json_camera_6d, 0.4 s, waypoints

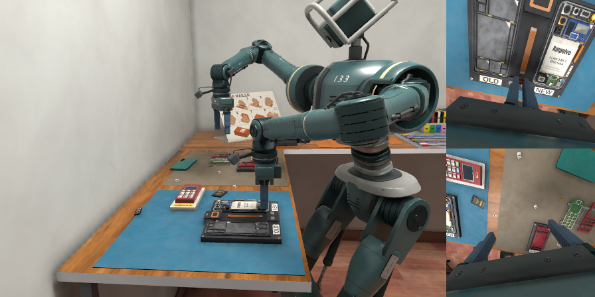R -4 -77 1302, 3 97 23, -31 -21 93, 110. L 114 152 941, 3 97 23, 11 -24 97, 9. Base. Camera 429, -4 -97 -23
{"right": {"position": [-0.004, -0.077, 1.302], "rotation": [-0.949, 0.100, -0.299, -0.314, -0.208, 0.926], "gripper": 0.110}, "left": {"position": [0.114, 0.152, 0.941], "rotation": [-0.994, 0.003, 0.114, 0.110, -0.236, 0.966], "gripper": 0.009}, "base": [0.000, 0.000, 0.000]}

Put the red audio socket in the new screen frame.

{"right": {"position": [-0.004, -0.077, 1.302], "rotation": [-0.949, 0.100, -0.299, -0.314, -0.208, 0.926], "gripper": 0.110}, "left": {"position": [0.125, 0.134, 1.022], "rotation": [-0.988, -0.006, 0.152, 0.149, -0.234, 0.961], "gripper": 0.007}, "base": [0.000, 0.000, 0.000]}
